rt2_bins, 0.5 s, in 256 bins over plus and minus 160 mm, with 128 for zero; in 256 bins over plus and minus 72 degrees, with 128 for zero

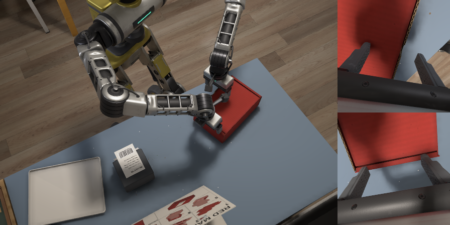R 512 -104 87, 1 22 -97, 100 -5 0, 96. L 456 31 82, 7 -1 -100, -100 5 -7, 84. Base. Camera 792 -608 1235, -33 34 -88, 76 65 -4

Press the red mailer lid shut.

0 122 120 147 127 123 128 125 131 129 148 128 127 135 61 128 128 128
